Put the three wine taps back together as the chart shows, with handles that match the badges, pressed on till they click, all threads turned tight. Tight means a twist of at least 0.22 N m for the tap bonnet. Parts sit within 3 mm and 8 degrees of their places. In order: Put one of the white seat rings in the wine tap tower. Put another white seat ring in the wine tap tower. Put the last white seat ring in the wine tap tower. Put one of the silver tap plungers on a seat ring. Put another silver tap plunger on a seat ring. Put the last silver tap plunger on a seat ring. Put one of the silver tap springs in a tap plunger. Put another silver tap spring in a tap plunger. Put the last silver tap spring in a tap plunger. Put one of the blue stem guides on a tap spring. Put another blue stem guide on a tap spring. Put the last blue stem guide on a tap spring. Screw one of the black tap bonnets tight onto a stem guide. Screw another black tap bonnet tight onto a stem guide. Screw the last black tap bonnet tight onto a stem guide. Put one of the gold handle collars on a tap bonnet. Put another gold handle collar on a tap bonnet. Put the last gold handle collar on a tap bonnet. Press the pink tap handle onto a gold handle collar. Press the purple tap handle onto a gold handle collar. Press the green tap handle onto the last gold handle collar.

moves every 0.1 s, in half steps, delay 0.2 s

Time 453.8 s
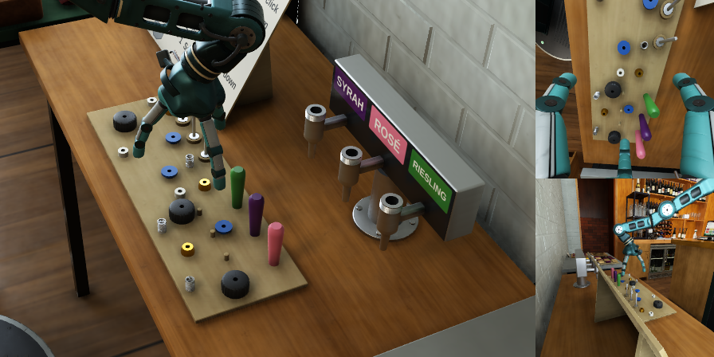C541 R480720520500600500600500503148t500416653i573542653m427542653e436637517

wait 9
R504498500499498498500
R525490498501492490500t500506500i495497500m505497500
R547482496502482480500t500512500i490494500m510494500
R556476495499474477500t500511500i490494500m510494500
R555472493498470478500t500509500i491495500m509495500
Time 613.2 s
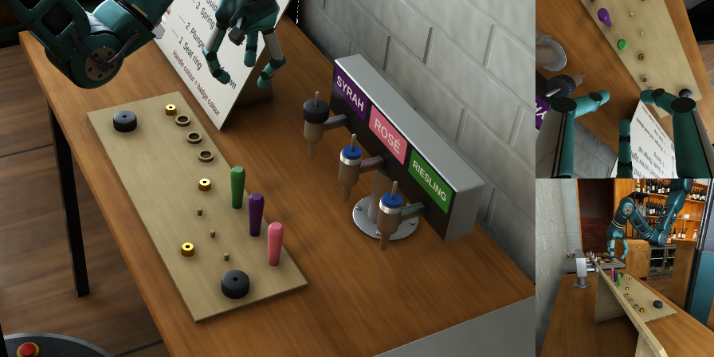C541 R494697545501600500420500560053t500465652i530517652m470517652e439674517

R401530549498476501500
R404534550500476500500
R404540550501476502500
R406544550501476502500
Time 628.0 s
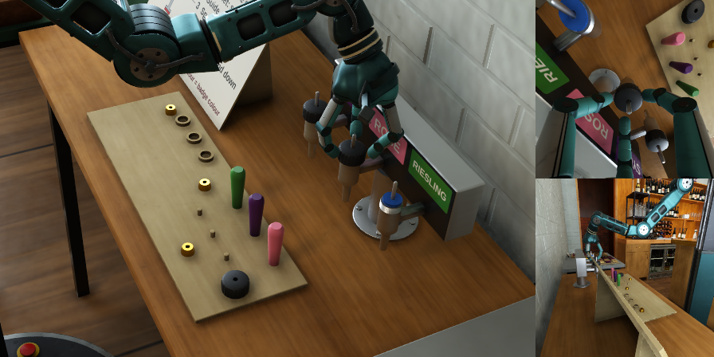C541 R541705515500600500418500557044t500470651i528516651m475514651e465662507

R500500488i503502501m497502501
Rt500497501i504502501m497502501
Ri503502501m498501501
hold
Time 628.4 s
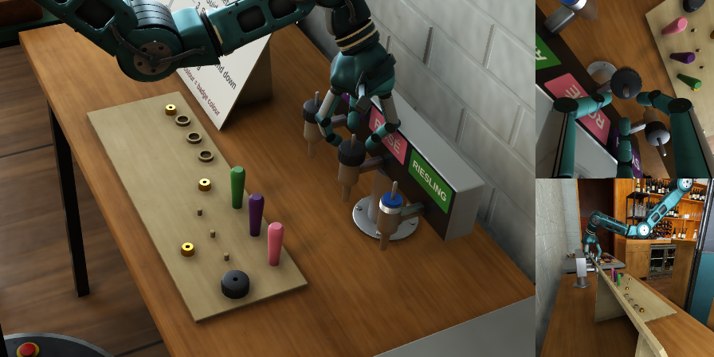C541 R541705515500600500418500557045t500469652i526515651m473516651e465662507

hold
R506502501
R504502500
hold
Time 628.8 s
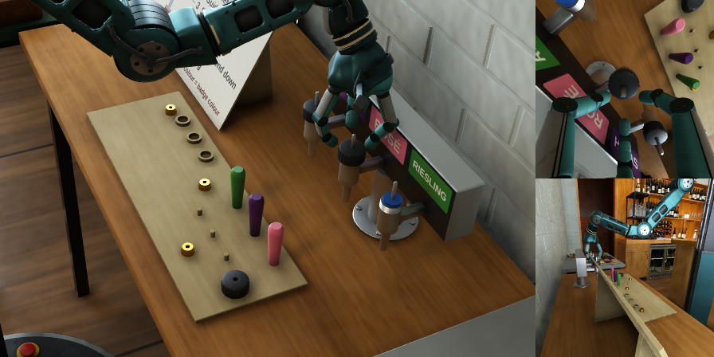C541 R541705516500600500418500557049t500467652i528516652m471516652e465662507

hold
R499500503
hold
R495500492
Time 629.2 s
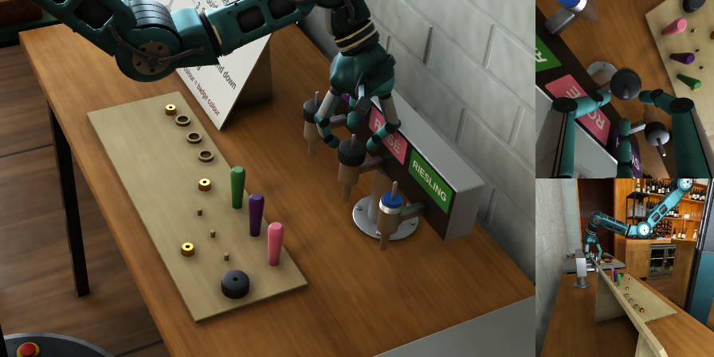C541 R541705516500600500418500557049t500467652i528516652m471516652e465661507

R481500467
R468500447
R460500440
R467502448
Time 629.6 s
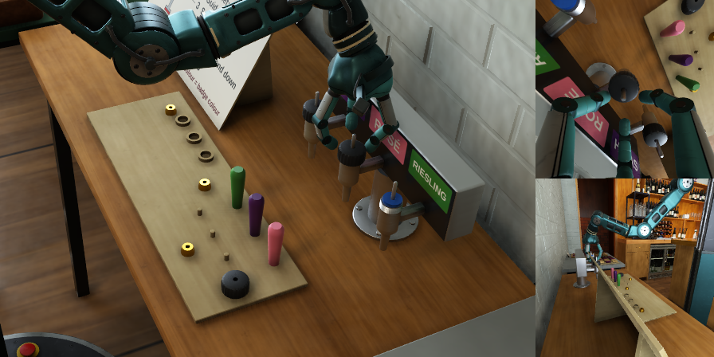C541 R540705513501600501418500557051t500465653i528516652m471516652e462665504

R509500473t500507499
R551498491t500502500
R573498496
R564500500t500499500
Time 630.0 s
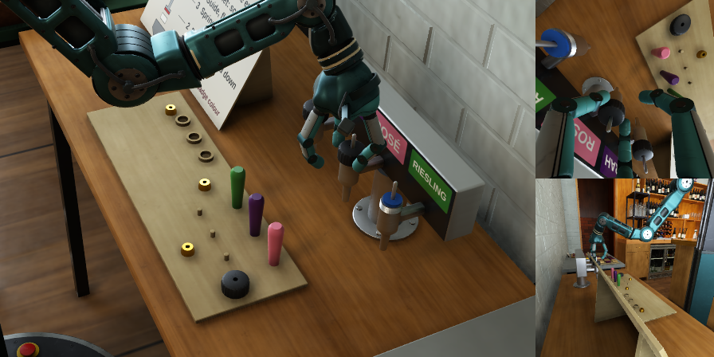C541 R537706504500600501418499557051t500467652i528516652m468518653e462665501

R520502523m505497499
R482498550m501499500
R466498569
R468498561i493496499
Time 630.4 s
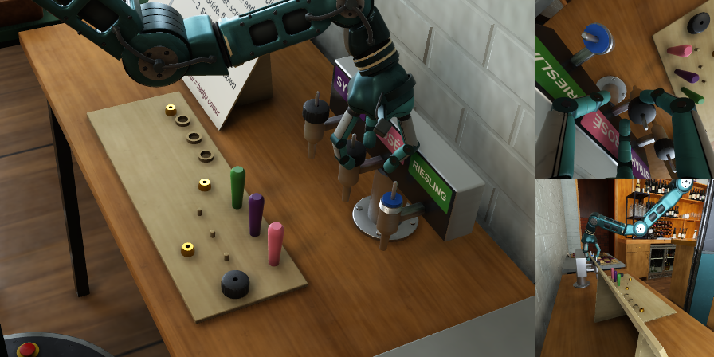C541 R546706506499600500418499557053t500467652i533519653m471516652e467660504

R470500512i492495498
R467504464i497498499
R462504437i499500500
R465504437t500505499i501501501
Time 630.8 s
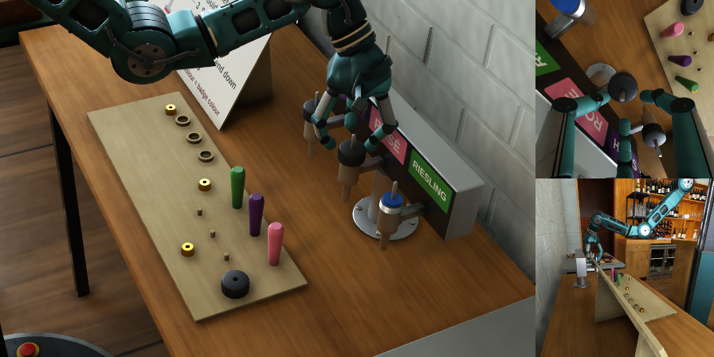C541 R539705514501600500417501556051t500464653i528516652m471517653e462665505

R505500466t500508499
R550496492t500503500
R575498499t500501500
R565502501t500499500
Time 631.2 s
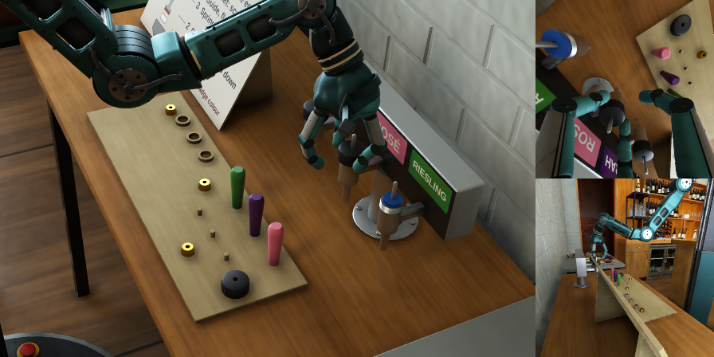C541 R537706504500600501417499556052t500468652i529517653m468519654e462665501

R521502522m505497499
R481498548m501499499
R465496568i496498499
R468496561i492495498
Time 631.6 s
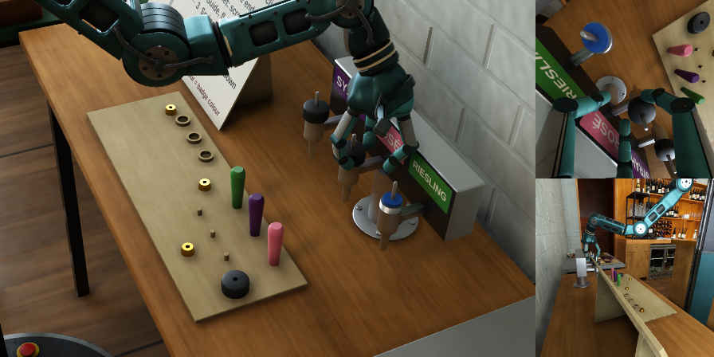C541 R546706506499600500418499557054t500467653i534520654m471516653e467660504

R471500514i491495497
R469506463i497498499
R461504435i501500500
R465504437
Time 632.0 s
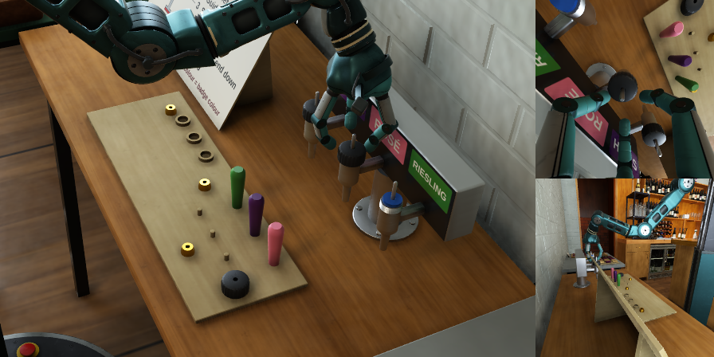C541 R539705514501600500417501556050t500465653i527516652m471517652e462665505

R503500467t500507499
R550496492
R575498499t500501500m502499500
R565500501t500499500
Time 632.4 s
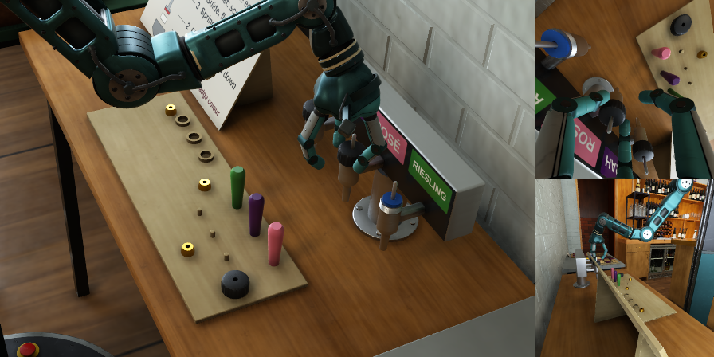C541 R537706504500600501417499556052t500467653i529516652m468519653e462665501

R521502522m505497499
R482498547m502499500
R465496568
R466498562i492496499m499500500
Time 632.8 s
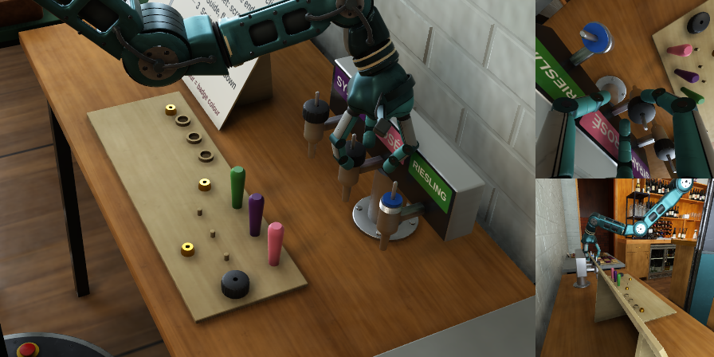C541 R546706506499600500418499557054t500467653i534520653m472516652e467660504

R471500514i491495499
R469504463i497498499
R462502434
R464504433499496503500t500504499i501501500
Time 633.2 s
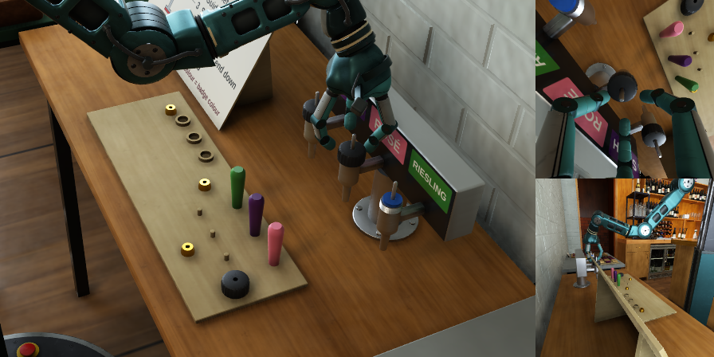C541 R539705514501600500417501556050t500465653i528516653m471517652e462665505

R502500463501482502500t500508498
R551496494500468500500t500504499
R577498510497464499500t500501500
R565502513497464499500t500499500m505497499
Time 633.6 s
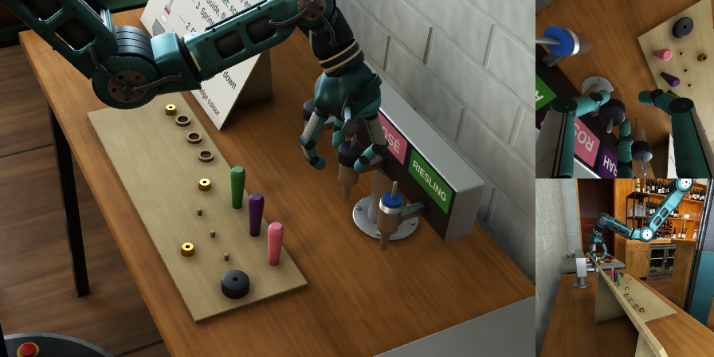C541 R537706504500600501413499549052t500467652i528516652m468518653e462666500

R504504514500462500500m505497499
R465504523504464500500m502499500
R471506518499478503500t500495501m502499500
R490502511t500499501
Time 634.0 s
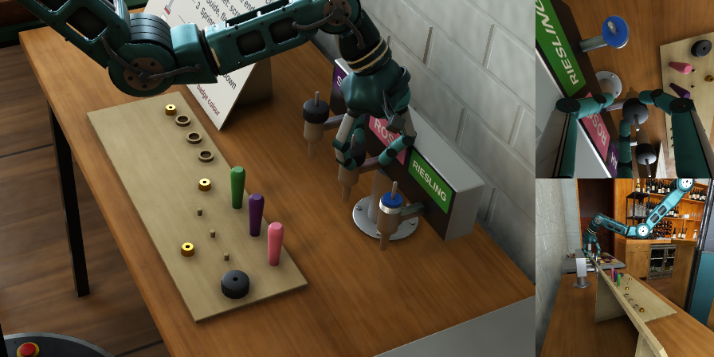C541 R543705506501600500403501524049t500468652i528516652m470517652e462666500

hold
R499498498t500501500
hold
R500500496
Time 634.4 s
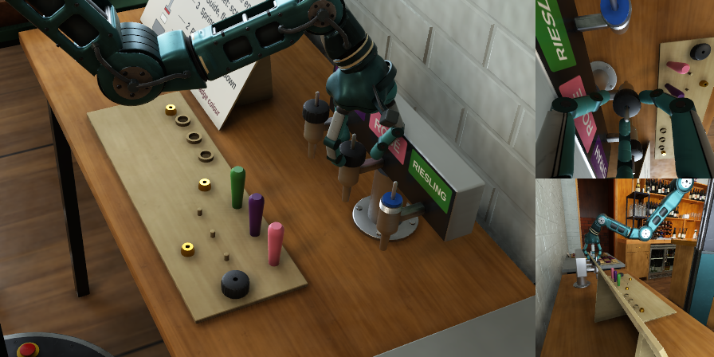C541 R541706509501600500402501518050t500466653i528516652m472516653e461666500

R500500496
R500498496
hold
hold
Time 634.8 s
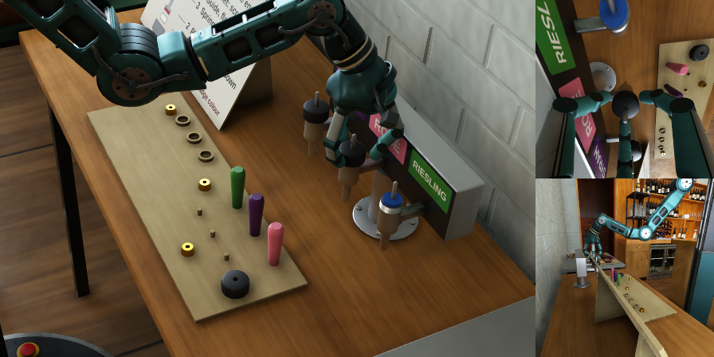C541 R541706507500600500402500518049t500467653i528516652m472516653e461666499

R499500498
hold
Rt500502500i498499500m502499500
Rt500505500i496498500m504497500
